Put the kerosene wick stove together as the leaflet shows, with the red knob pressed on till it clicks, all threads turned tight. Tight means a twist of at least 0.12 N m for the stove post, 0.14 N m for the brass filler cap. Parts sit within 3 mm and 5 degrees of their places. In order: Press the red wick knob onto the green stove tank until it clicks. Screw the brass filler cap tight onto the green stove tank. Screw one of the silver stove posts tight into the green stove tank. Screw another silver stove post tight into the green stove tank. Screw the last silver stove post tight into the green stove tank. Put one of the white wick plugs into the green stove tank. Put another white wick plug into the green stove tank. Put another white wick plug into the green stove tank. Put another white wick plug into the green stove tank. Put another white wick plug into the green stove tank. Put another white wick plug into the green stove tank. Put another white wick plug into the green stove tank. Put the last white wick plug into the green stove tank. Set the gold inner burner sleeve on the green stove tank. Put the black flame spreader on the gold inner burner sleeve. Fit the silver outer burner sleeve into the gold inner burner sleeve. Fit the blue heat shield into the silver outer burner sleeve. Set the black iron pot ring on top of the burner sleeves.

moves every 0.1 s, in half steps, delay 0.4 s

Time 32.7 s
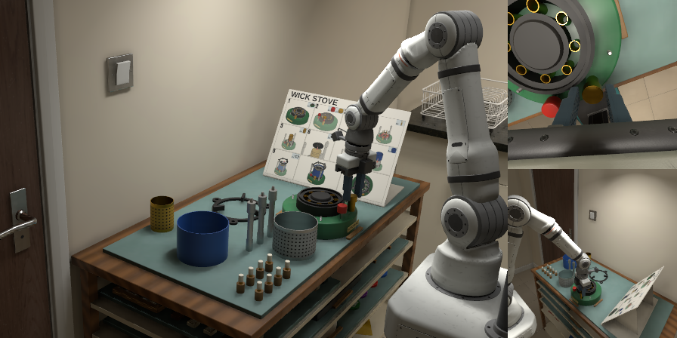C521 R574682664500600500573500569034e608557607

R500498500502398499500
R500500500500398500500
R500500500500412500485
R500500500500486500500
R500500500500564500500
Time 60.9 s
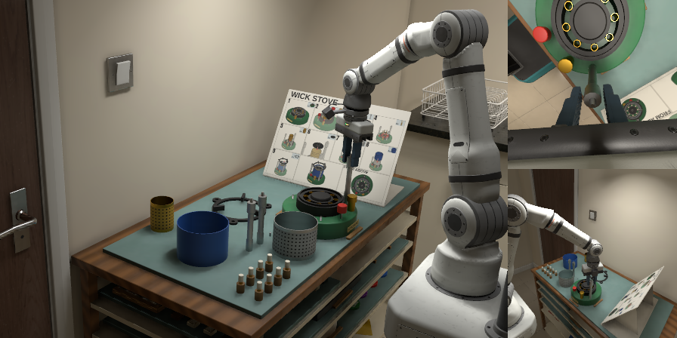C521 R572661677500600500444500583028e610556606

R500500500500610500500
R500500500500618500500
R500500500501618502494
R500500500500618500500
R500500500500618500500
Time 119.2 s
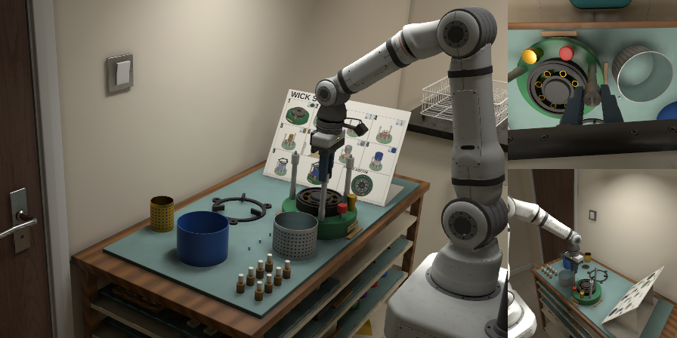C521 R551661645500600500450500413021e610553591

R500500500500382500500
R500500500500382500500
R500498500500382500500
R500498500500382500500
R500500500500382500500
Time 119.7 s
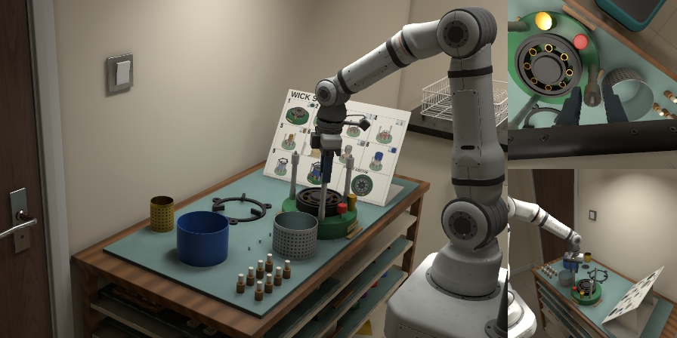C521 R551661646500600500517500401028e610553591

R500500500500382500500
R500500500500382500500
R500500500500382500500
R500500500500382500500
R500500500502382499500
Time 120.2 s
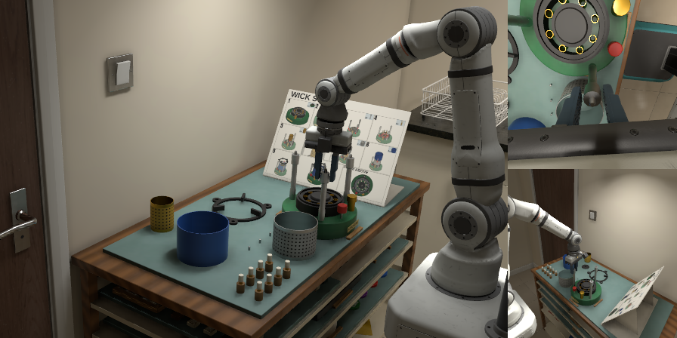C521 R551661645500600500596500472028e610553591

R500500500502382499500
R502498499500382500500
R500498500500382500500
R500500500500382500500
R500500500500382500500
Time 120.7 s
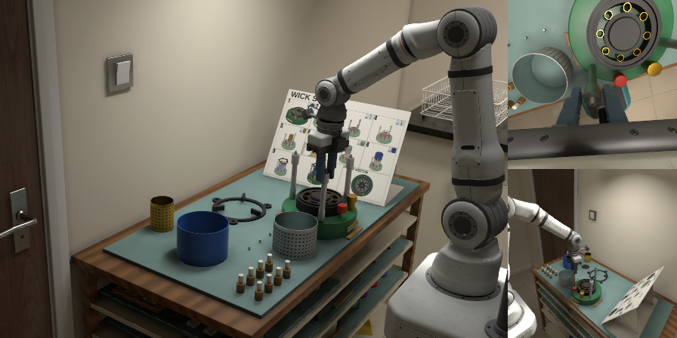C521 R551661646500600500568500574028e610553591

R500500500502384499500
R500500500502384499500
R500500500500382500500
R500500500500382500500
R500498500500382500500
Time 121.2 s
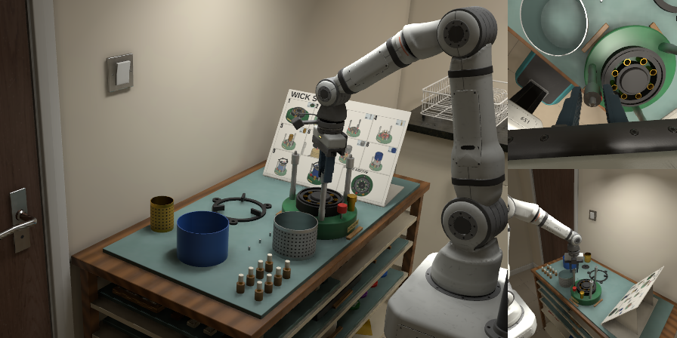C521 R551661646499600500464500593028e610553591

R500498500502398499488
R500500500500480500500
R502500499500570500500
R500500500500612500500
R500500500500618500500
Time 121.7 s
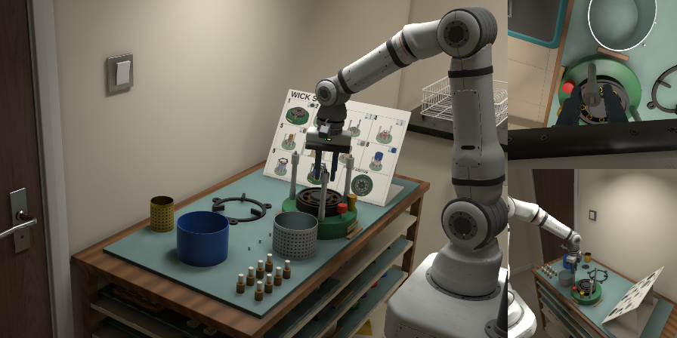C521 R551661645500600500401500510028e610553591

R500500500500618500494
R500500500500618500500
R500500500498618501500
R500500500501618502500
R500500500501618502500
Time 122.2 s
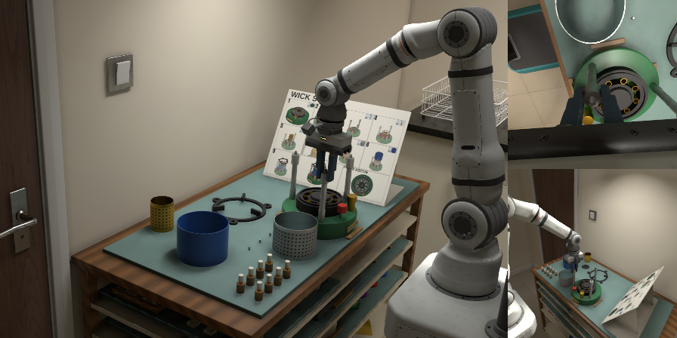C521 R551661646500600500431500573021e610553591

R500500500501618502500
R500500500501618502500
R500500500501618502500
R500500500501618502500
R500500500501618502500
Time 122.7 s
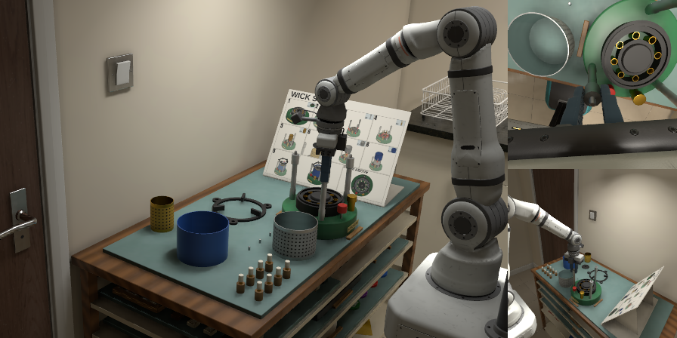C521 R551661645500600500545500589021e610553591

R500500500501618502500
R500500500501618502500
R500500500501618502500
R500500500501618502500
R500500500501618502500
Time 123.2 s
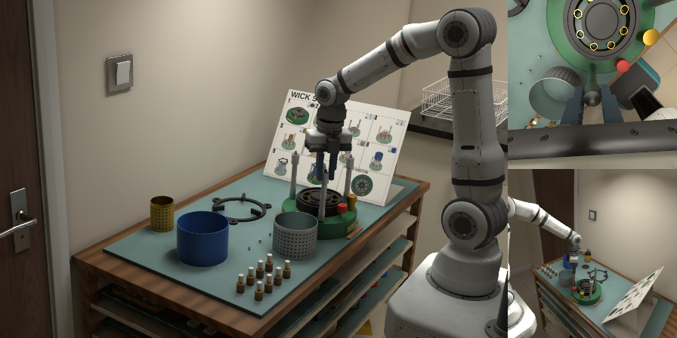C521 R551661645500600500599500510021e610553591

R500500500501618502500
R500500500501618502500
R500500500501618502500
R500500500501618502500
R500500500500610500500
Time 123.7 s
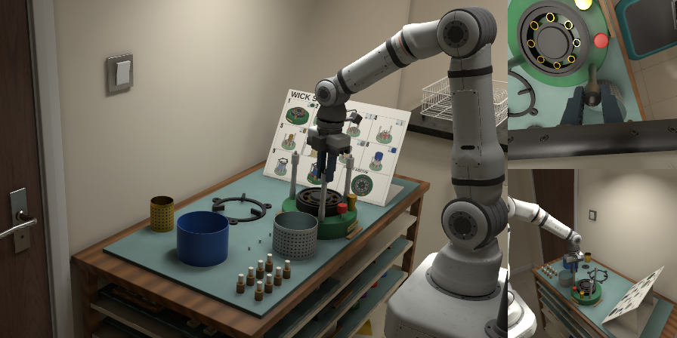C521 R551661645500600500553500415021e610553591

R500500500500568500500
R500500500501524502500
hold
hold
R500500500500450500510
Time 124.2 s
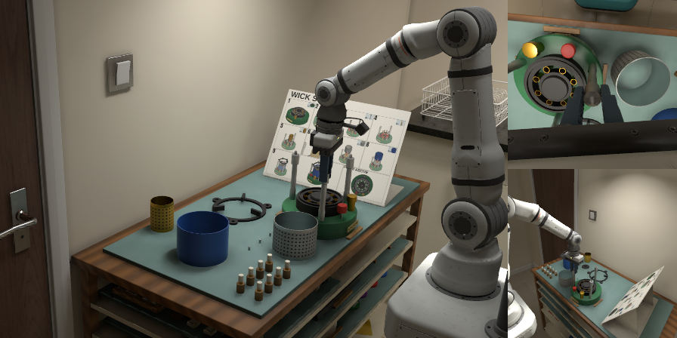C521 R551661646500600500453500412021e610553591

R500500500500402500507
R500500500500384500500
R500500500500382500500
R500500500500382500500
R500500500500382500500
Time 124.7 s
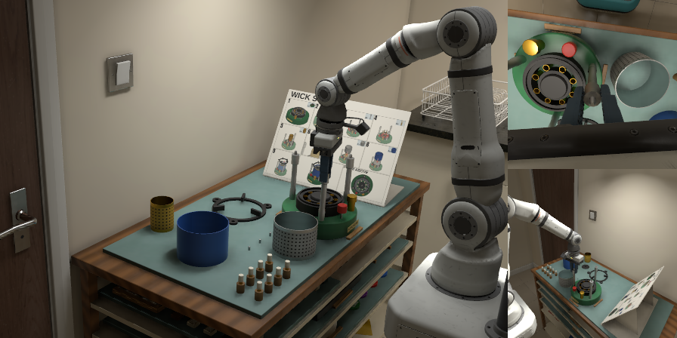C521 R551661646500600500473500404026e610553591

R500500500500382500500
R500498500500382500500
R500498500500382500500
R500500500500382500500
R500500500500382500500
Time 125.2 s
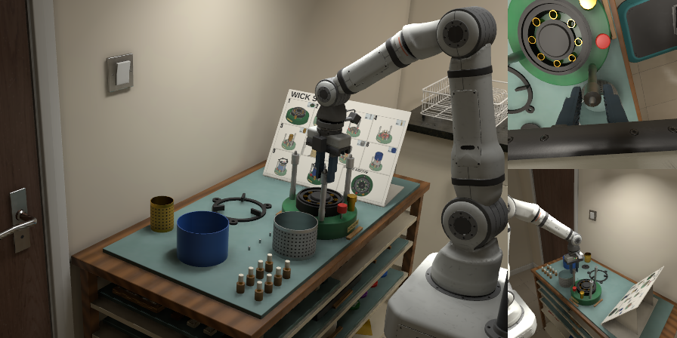C521 R551661646500600500574500433028e610553591

R500500500500382500500
R500500500500382500500
R502500499502382499500
R500500500502382499500
R500498500500382500500
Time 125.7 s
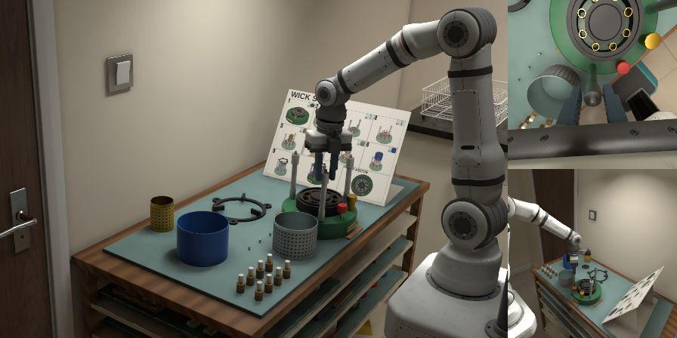C521 R551661646500600500593500537028e610553591

R500500500500382500500
R500500500500382500500
R500500500500382500500
R500498500502382499500
R500498500502382499500
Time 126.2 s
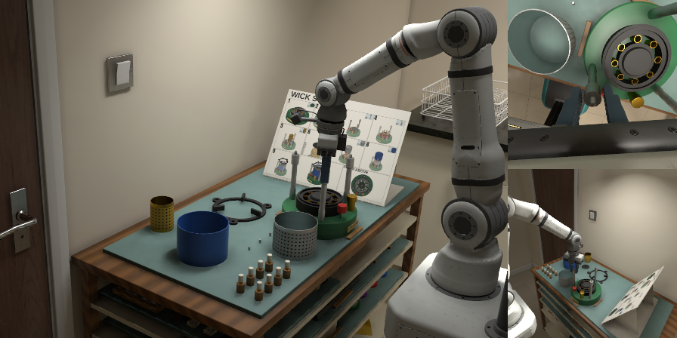C521 R551661646500600500507500600028e610553591

R502500499500382500500
R500500500500382500500
R500500500500400500488
R500500500500482500500
R500500500500570500500
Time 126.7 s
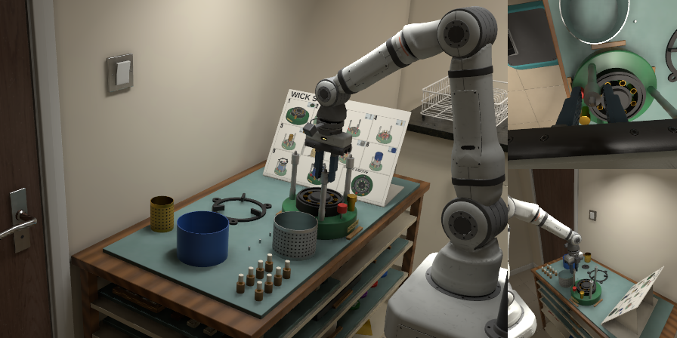C521 R551661645500600500409500541028e610553591

R500500500500610500500
R500500500500618500500
R500500500500618500500
R500500500500618500494
R500500500500618500500
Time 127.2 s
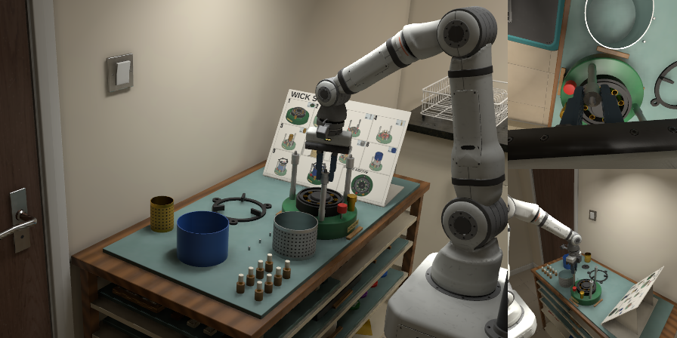C521 R551661645500600500407500536022e610553591

R500500500500618500500
R500500500500618500500
R500500500501618502500
R500500500501618502500
R500500500501618502500
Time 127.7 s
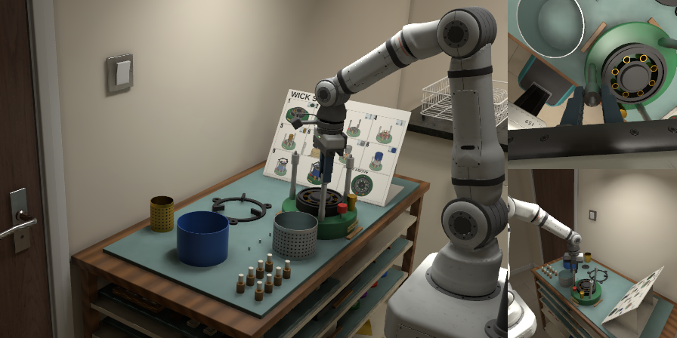C521 R551661645500600500491500600021e610553591

R500500500501618502500
R500500500501618502500
R500500500501618502500
R500500500501618502500
R500500500501618502500
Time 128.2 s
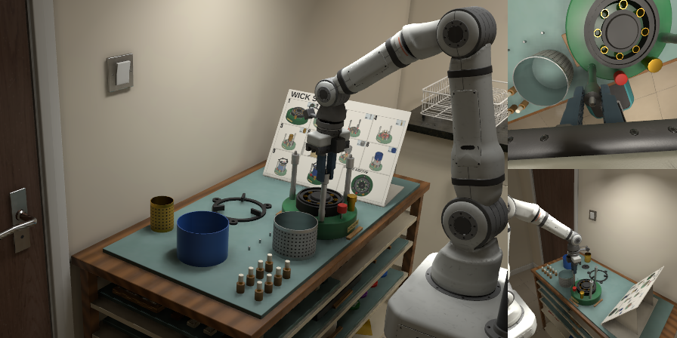C521 R551661646500600500585500552021e610553591

R500500500501618502500
R500500500501618502500
R500500500501618502500
R500500500501618502500
R500500500501618502500
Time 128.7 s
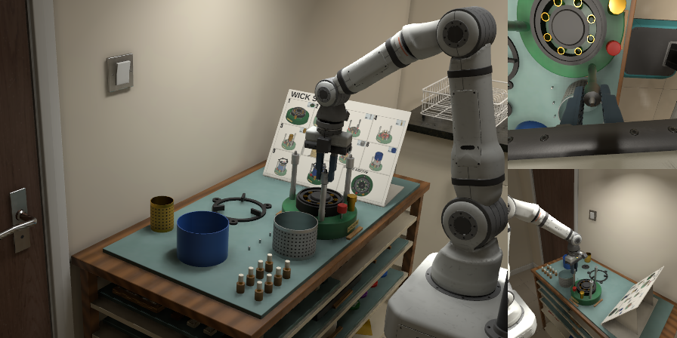C521 R551661646500600500584500446021e610553591

R500500500501618502500
R500500500501610502500
R500500500501568502500
R500500500501524502500
hold
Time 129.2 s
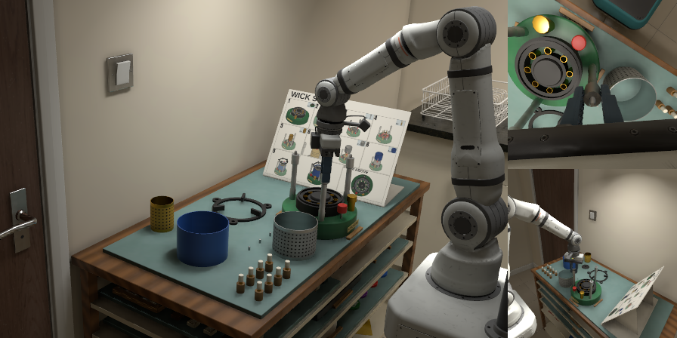C521 R551661645500600500478500402021e610553591

hold
R500500500500450500510
R500500500500402500507
R500500500500384500500
R500500500500382500500
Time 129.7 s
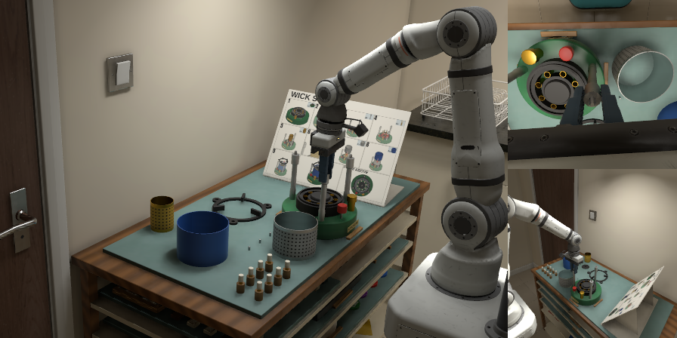C521 R551661645500600500449500414021e610553591

R500498500500382500500
R500498500500382500500
R500500500500382500500
R500500500500382500500
R500500500500382500500
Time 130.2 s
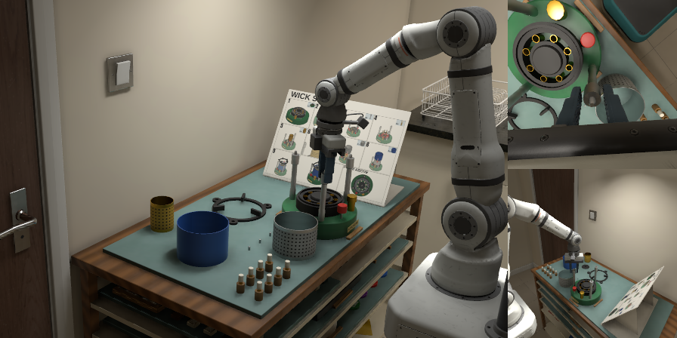C521 R551661645500600500538500407028e610553591

R500500500500382500500
R500500500500382500500
R500500500500382500500
R500498500500382500500
R500498500502382499500
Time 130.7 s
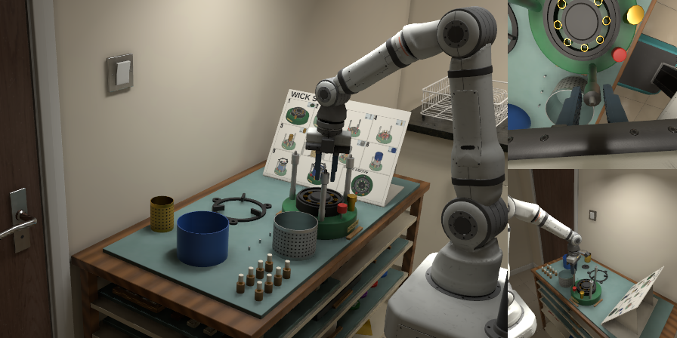C521 R551661645500600500600500493028e610553591

R500500500502382499500
R500500500500382500500
R500500500500382500500
R500500500500382500500
R502500499502382499500
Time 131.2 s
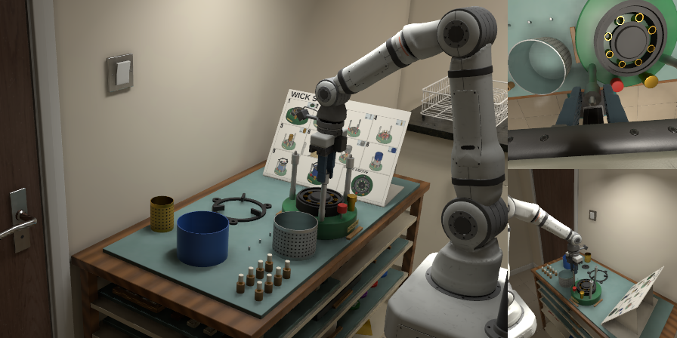C521 R551661645500600500540500592028e610553591

R500500500502382499500
R500498500500382500500
R500500500499382498500
R500500500500382500500
R500500500500398500488
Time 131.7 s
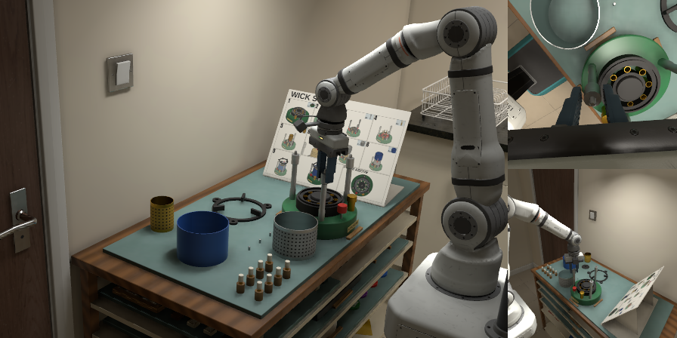C521 R551661645500600500444500583028e610553591

R500498500500482500500
R500500500500570500500
R500500500500610500500
R500500500500618500500
R500500500500618500494
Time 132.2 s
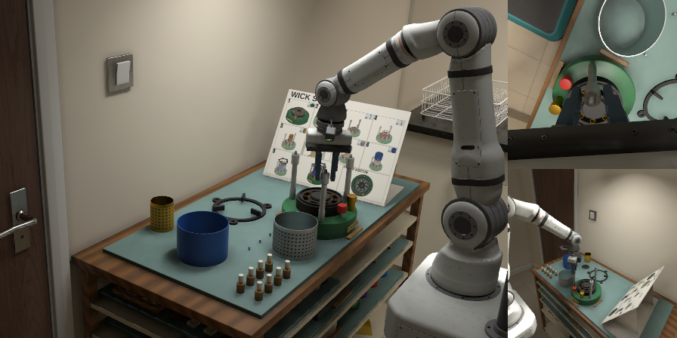C521 R551661645500600500400500501026e610553591

R500500500500618500500
R500500500500618500500
R500500500500618500500
R500500500500618500500
R500500500500618500500
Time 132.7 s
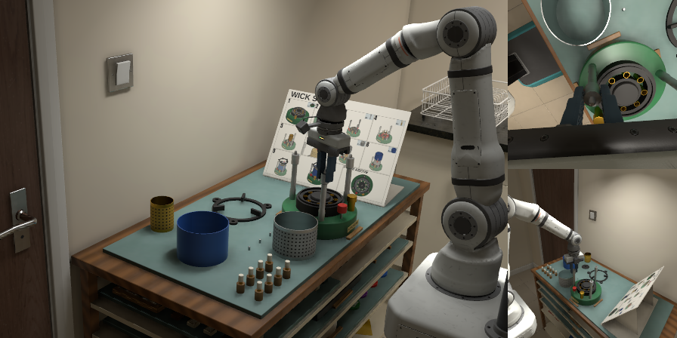C521 R551661645500600500449500586021e610553591

R500500500501618502500
R500500500501618502500
R500500500500618500500
R500500500500618500500
R500500500500618500500
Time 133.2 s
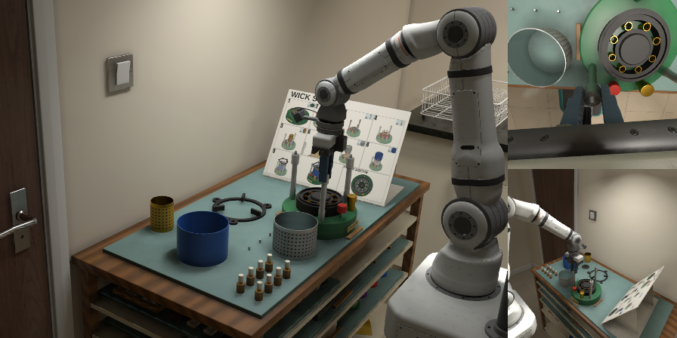C521 R551661646500600500555500584021e610553591

R500500500500618500500
R500500500501618502500
R500500500501618502500
R500500500500618500500
R500500500500618500500
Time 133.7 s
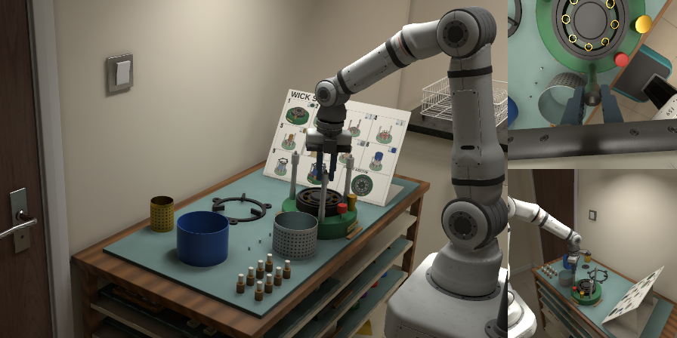C521 R551661646500600500599500488021e609553591

R500500500501618502500
R500500500501618502500
R500500500501618502500
R500500500501610502500
R500500500500570500500
